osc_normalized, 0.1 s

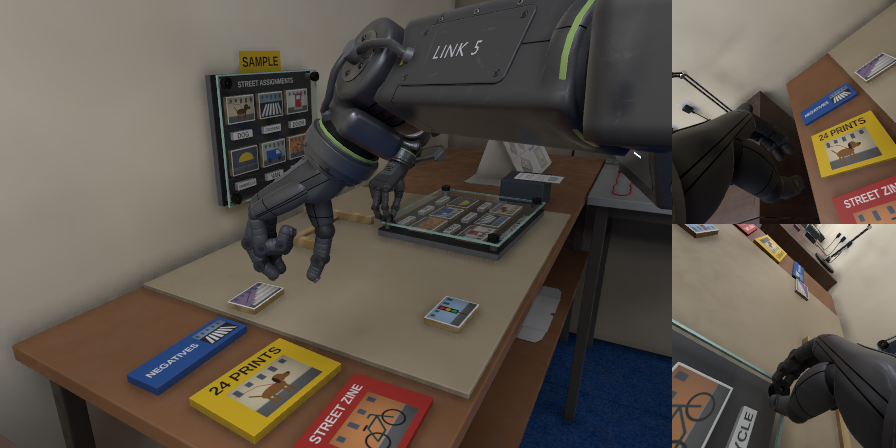R 495 -323 57, 0 0 -100, 49 87 0, 13, tips 11 27 104, 20 50 104, 5 55 105, -9 36 47, -18 35 43. L 462 299 201, 0 0 -100, -100 0 0, 25, tips 12 -20 104, 20 -58 106, 5 -59 105, -8 -34 55, -18 -33 50. Base. Camera 288 700 394, 29 -90 -32, -95 -30 -2

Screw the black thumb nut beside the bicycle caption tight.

[0.000, 0.000, 0.000, 0.000, 0.000, 0.000, 0.62, 0.002, -0.006, 0.000, 0.001, 0.011, 0.001, 0.001, 0.011, 0.001, 0.000, 0.000, 0.000, 0.000, 0.000, 0.000, 0.000, 0.000, 0.000, 0.000, 0.000, 0.000, 0.38, 0.000, 0.000, 0.000, 0.000, 0.000, 0.000, 0.000, 0.000, 0.000, 0.000, 0.000, 0.000, 0.000, 0.000, 0.000, 0.000, 0.000, 0.000]
